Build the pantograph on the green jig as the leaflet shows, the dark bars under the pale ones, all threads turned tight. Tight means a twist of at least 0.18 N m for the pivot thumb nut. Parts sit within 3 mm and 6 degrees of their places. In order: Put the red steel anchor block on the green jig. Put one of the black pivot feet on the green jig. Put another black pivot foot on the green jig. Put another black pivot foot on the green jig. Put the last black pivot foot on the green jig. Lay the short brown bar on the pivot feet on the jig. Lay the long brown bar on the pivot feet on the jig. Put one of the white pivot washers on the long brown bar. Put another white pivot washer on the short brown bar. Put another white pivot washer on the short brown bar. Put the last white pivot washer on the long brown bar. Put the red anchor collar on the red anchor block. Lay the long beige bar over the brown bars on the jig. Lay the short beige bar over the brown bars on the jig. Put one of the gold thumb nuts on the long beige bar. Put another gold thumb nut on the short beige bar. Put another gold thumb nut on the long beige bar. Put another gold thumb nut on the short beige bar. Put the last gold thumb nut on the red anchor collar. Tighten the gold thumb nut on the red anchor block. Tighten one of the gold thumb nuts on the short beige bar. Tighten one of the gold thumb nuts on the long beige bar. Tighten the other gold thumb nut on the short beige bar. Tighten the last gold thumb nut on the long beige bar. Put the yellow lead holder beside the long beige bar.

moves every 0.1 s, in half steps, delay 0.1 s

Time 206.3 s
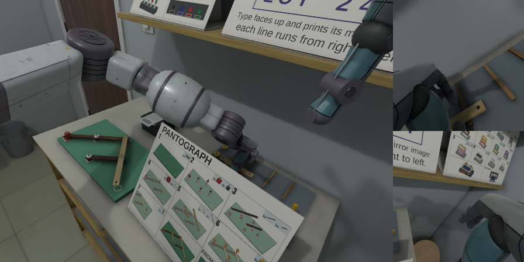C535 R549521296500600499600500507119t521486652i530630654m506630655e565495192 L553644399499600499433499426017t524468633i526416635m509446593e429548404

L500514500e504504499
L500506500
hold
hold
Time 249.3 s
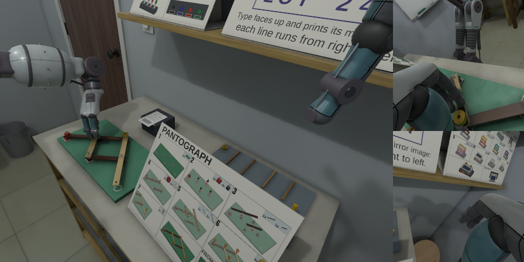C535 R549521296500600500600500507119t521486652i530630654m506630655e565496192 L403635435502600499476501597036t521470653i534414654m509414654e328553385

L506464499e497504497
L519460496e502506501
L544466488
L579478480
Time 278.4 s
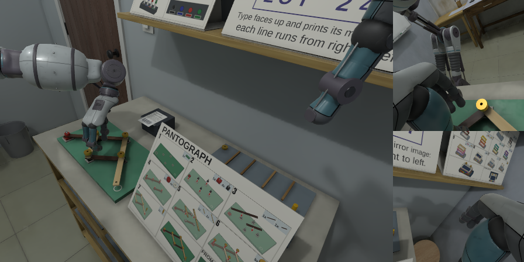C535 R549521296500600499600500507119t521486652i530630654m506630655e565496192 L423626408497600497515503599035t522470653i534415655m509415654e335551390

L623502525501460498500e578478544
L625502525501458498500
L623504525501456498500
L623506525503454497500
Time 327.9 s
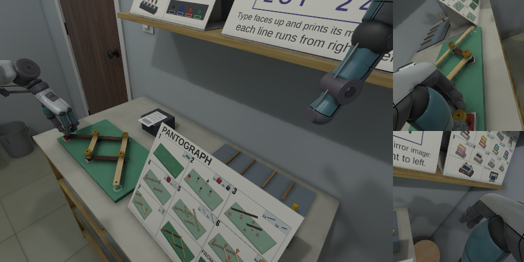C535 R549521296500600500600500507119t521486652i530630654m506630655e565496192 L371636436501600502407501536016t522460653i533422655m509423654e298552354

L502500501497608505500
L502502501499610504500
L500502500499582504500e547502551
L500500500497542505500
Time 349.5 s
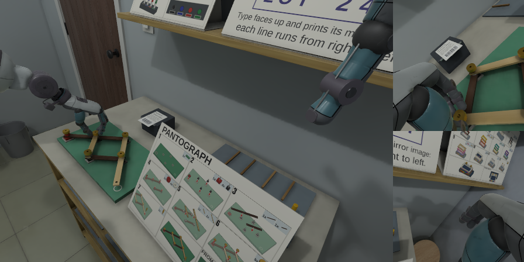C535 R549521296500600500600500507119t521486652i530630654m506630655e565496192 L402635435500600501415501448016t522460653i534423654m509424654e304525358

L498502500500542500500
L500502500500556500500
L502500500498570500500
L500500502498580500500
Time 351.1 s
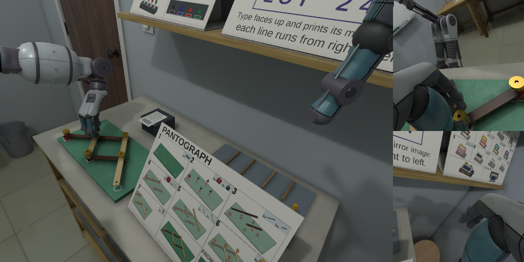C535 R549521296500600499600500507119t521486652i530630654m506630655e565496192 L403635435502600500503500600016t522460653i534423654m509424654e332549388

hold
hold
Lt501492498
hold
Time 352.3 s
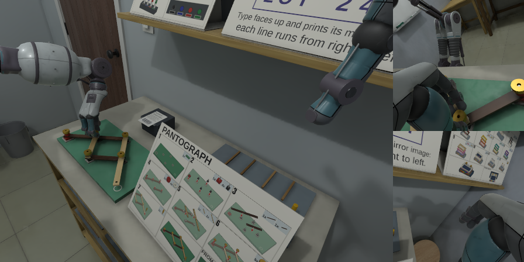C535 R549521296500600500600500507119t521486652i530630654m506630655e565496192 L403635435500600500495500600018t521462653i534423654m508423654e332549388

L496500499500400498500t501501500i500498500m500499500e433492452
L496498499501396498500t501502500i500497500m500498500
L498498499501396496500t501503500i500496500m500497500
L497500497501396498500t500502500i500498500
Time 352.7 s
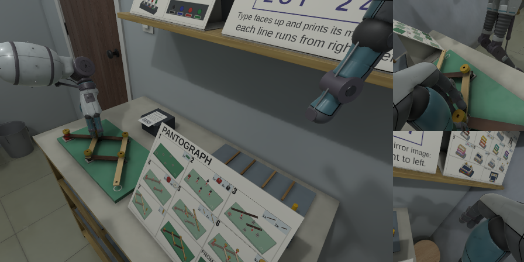C535 R549521296500600500600500507119t521486652i530630654m506630655e565495192 L402636436499600500436499577022t521463653i534420655m508421654e320547380

L500498498501394496500m500499500
L500498498501396496500i500499500e433472423
L500498498503406495500
L500496498503418497500
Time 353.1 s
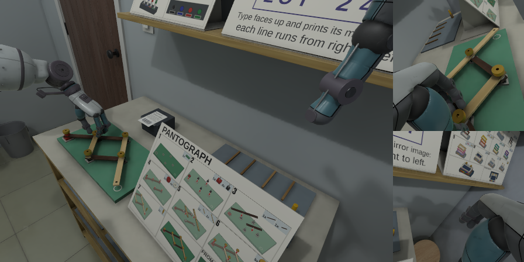C535 R549521296500600500600500507119t521486652i530630654m506630655e565496192 L402636435499600499401499513026t521465653i534418655m508419654e307542366

L500498498503428497500t500501500m500499500
L502498500501454498500
L502498500501482498500
hold
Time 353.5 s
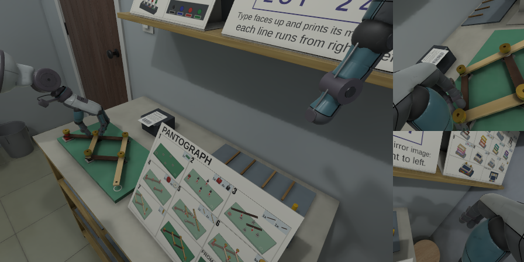C535 R549521296500600500600500507119t521486652i530630654m506630655e565496192 L402636435500600499406500465027t521466653i534418654m508418654e303531359

hold
hold
hold
L502498500
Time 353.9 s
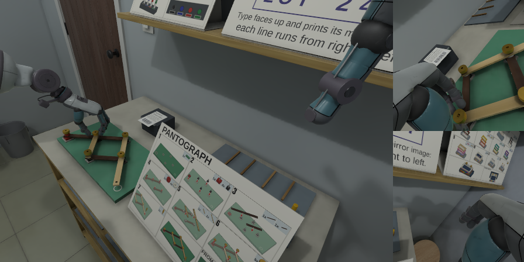C535 R549521296500600499600500507119t521486652i530630654m506630655e565496192 L402635435501600500407500464028t521466653i534418654m508418654e303531359

L502498500
L502498500
hold
hold
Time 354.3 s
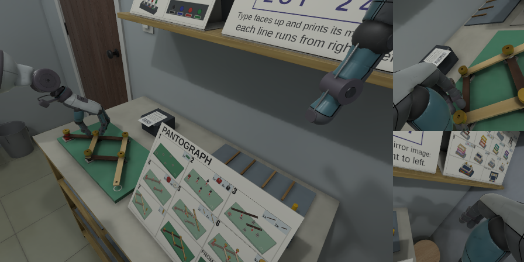C535 R549521296500600500600500507119t521486652i530630654m506630655e565496192 L402635435501600500407501464028t521466653i534418654m508418654e303531359

hold
Lt500498500i500503500m501502500
Lt500496500i500505500m501504500
hold
Lt500497500i500505500m500504500
Lt500500501i500503500m500504500
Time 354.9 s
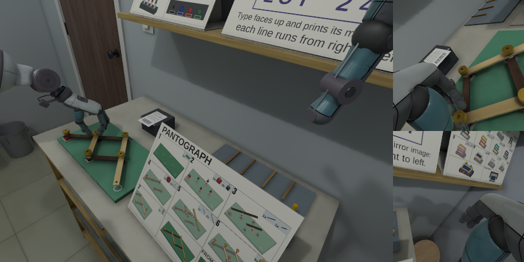C535 R549521296500600500600500507119t521486652i530630654m506630655e565496192 L402635435501600500407501464021t521463653i534422655m509421654e303531359

Lt500497499i499501499m499501499
Lt501491498i499503499m499502499
Lt501486496i499505498m499504498
L500500500500512500500t501488496m500505498
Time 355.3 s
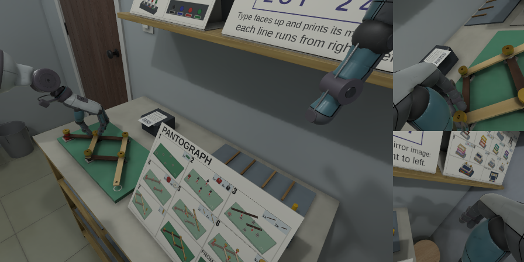C535 R549521296500600500600500507119t521486652i530630654m506630655e565496192 L402635435501600500407501464019t521462653i533423654m509422654e303531359

L498500500500538500500t501488497i499507498m500506498
L500500502500560500500t501489497
L500500502500574500500m500506498
L500502502498590500500
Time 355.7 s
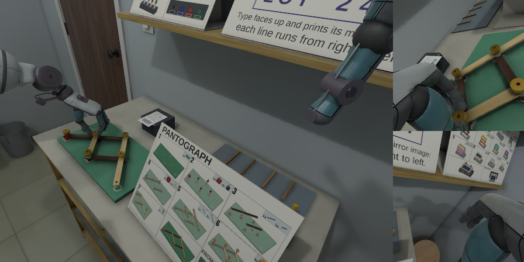C535 R549521296500600500600500507119t521486652i530630654m506630655e565496192 L402635435501600501401501486016t522460652i534423654m509423654e303537360

L500500502498602500500
L502500501499608502500
L502500501499610502500
L502500501499610502500
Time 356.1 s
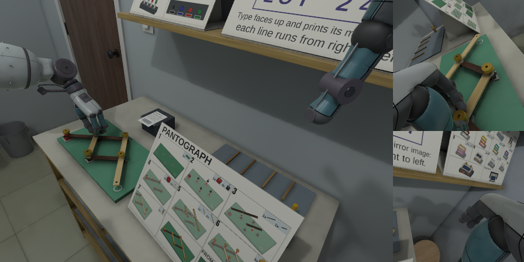C535 R549521296500600500600500507119t521486652i530630654m506630655e565496192 L402635435502600501415501552016t522460653i534424654m509423654e313545372

L502500501499610504500
L502502501499608504500
L502500501499608504500
L502500500499608504500
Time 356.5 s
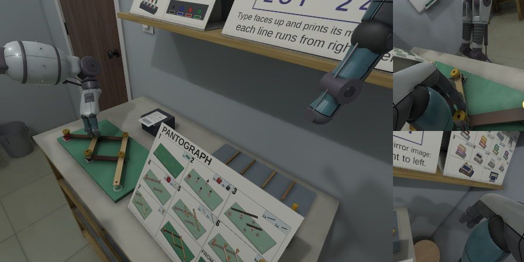C535 R549521296500600499600500507119t521486652i530630654m506630655e565496192 L403635435503600501476500597016t522460653i534424654m509423654e328548385

L502500500501594506500t499489497
L502500500501554506500
hold
hold
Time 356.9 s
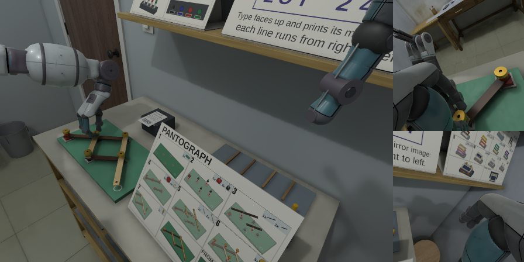C535 R549521296500600499600500507119t521486652i530630654m506630655e565496192 L403635435502600500536499593016t522460653i534424654m509423654e336550391

hold
hold
L500500500500488500500t499490497i499506498m500504498
L498500500500470500500t500496499i500502499m500502499
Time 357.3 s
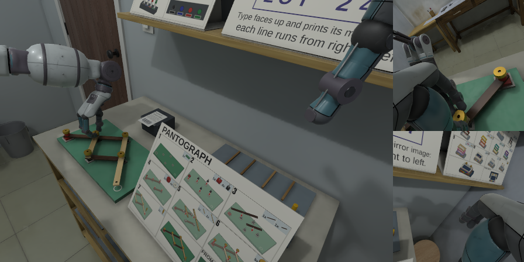C535 R549521296500600500600500507119t521486652i530630654m506630655e565496192 L403635435500600500537500593016t522460653i534424654m509423654e337550391

L496500501500440500500t501500500i500499500m500499500
Re500500500 L498500499500414498500t501501500e461496474
L498500499500400498500i500499500
L498500500500392498500t500501500i500499500m500499500
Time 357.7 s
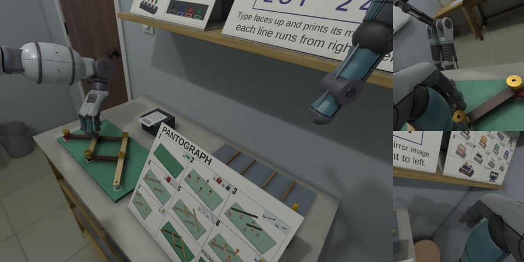C535 R549521296500600500600500507119t521486652i530630654m506630655e565496192 L403635435500600500500500600019t521462653i534423654m509422654e333549389

L496500499500392498500t500502500i500498500m500498500
L498498499501396498500i500497500m500498500e424488437
L498498499501398498500i500498500
L500498498501398496500i500498500m500499500
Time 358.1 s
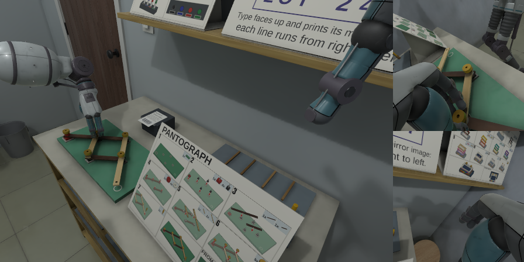C535 R549521296500600500600500507119t521486652i530630654m506630655e565496192 L402635435499600500432499573023t521464653i534420654m509420654e319547379

L500500498503396495500t500501500m500499500
L500498498503398497500
L499496496503410497500t500502500m500499500
L499498496503422495500
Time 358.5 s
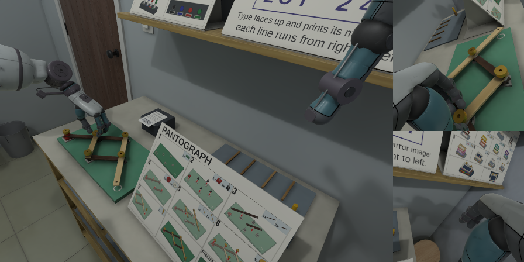C535 R549521296500600499600500507119t521486652i530630654m506630655e565496192 L402635435499600499400499509026t521465653i534418654m509419654e306541365

L501500498503434497500
L502498500501460498500
L502498500
L500500500501498498500
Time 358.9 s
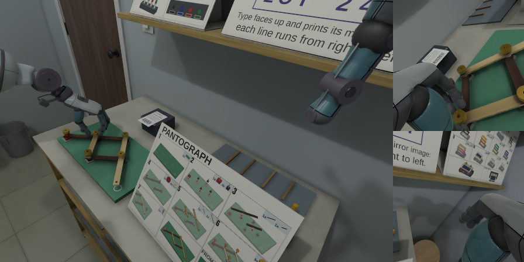C535 R549521296500600500600500507119t521486652i530630654m506630655e565496192 L402635435500600499406499465028t521466653i534418654m509418654e303531359

hold
hold
Lt500499500i500501500m500501500
Lt500496500i500504500m500504500
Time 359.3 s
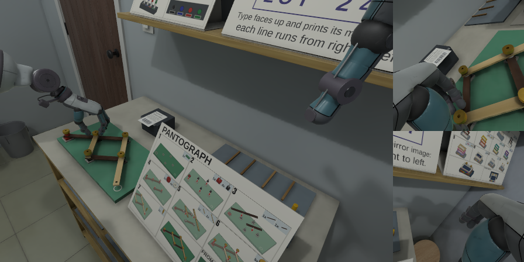C535 R549521296500600500600500507119t521486652i530630654m506630655e565496192 L402635435501600500407501464028t521466653i534418654m509418654e303531359

hold
Lt500496500i500504500m500504500
Lt500497500i500503500m500504500
Lt500497500m500499500
Lm500501499
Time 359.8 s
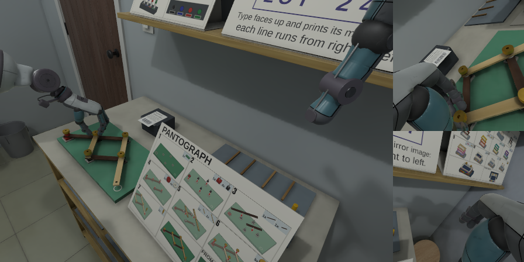C535 R549521296500600500600500507119t521486652i530630654m506630655e565496192 L402635435501600500407501464019t521462653i534423655m509422654e303531359

Lt501493498i499503499m500503498
Lt501490497i499505498m500506498
Lt501493498i499504499m500504499
L500500500500506500500t501492498i499505499m500505499
L500500500500530502500
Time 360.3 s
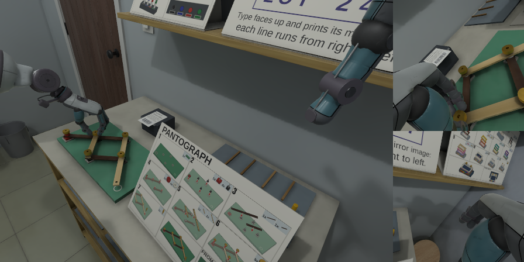C535 R549521296500600500600500507119t521486652i530630654m506630655e565496192 L402635435501600500407501464017t522461653i534423654m509423654e303531359

L500500502500554500500e504556516
L500500502500570500500t500490497i499506498m499505498
L499502502498586500500t500489497m499505498
L500502502498600500500t500488497i499507498m500506498
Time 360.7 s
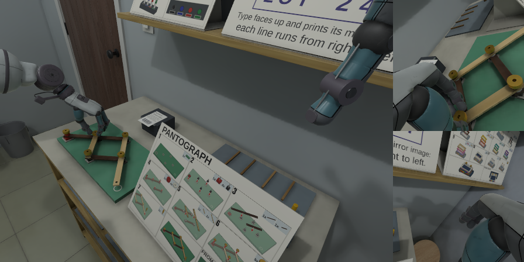C535 R549521296500600500600500507119t521486652i530630654m506630655e565496192 L402635435501600501400501495017t522461653i533424655m509424654e304539361

L503502503498606500500
L503500503499608502500m500505498
L502500501499610504500
L502502501499610504500
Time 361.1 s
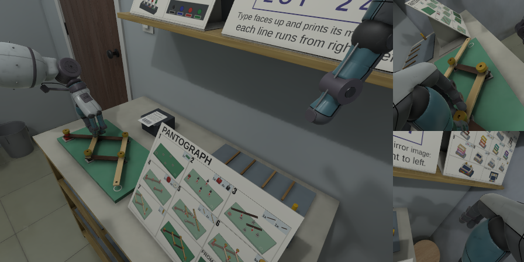C535 R549521296500600500600500507119t521486652i530630654m506630655e565496192 L402635435502600501422501563016t522461653i534424654m509424654e315546375

L502502501499608504500
L500502500499608504500
L502500500499610504500
L502500501499602504500
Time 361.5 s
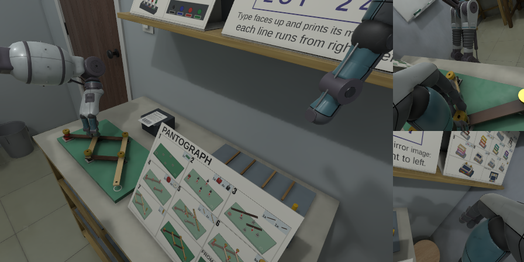C535 R549521296500600499600500507119t521486652i530630654m506630655e565496192 L403635435503600501479500598016t522461653i534424654m509424654e330549387

L502502501499566504500
L500500500501526504500
hold
hold
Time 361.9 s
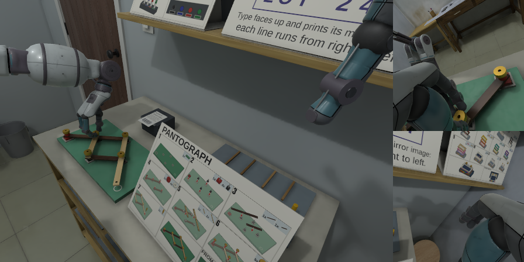C535 R549521296500600499600500507119t521486652i530630654m506630655e565496192 L403635435502600499537500593016t522461653i534424655m509424654e336550391

L500500500500500502500
hold
L500500500500494500500t499494498i500503499m500503499
L498500500500480500500t499500500i500501500m500501500
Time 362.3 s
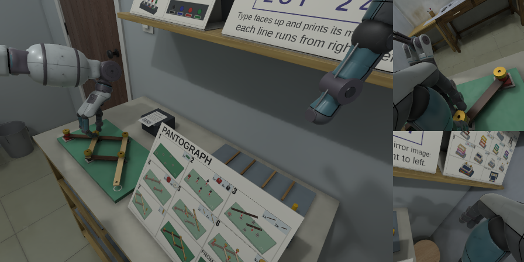C535 R549521296500600500600500507119t521486652i530630654m506630655e565496192 L403635435501600500537500593016t522461653i534424655m509424654e336550391

L498500500500456500500t500501500i500499500m500499500
L498502500500426500500
Re500500500 L498502499500406500500t501500500i500498500m500499500e454494470
L496500499500396498500t501501500m500499500
